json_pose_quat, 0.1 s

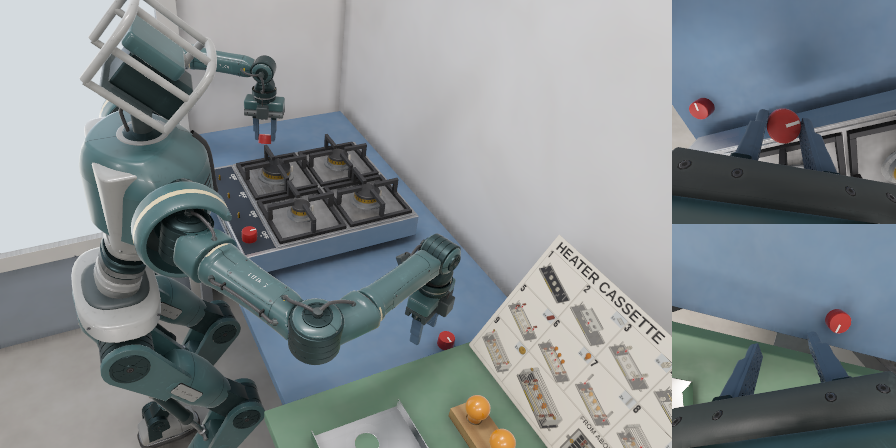R 478 -420 112, -1 0 -100, 88 47 -1, 54. L 414 393 133, 0 -1 -100, 88 -48 0, 37. Base. Camera -88 -1104 1066, 35 70 -62, 91 -41 6
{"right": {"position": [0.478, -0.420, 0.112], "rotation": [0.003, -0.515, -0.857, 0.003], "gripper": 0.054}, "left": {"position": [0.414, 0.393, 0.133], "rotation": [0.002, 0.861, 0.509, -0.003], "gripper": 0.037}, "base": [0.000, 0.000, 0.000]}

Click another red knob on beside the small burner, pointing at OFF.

{"right": {"position": [0.478, -0.420, 0.113]}, "left": {"position": [0.413, 0.393, 0.134], "gripper": 0.026}, "base": [-0.009, -0.012, 0.045]}
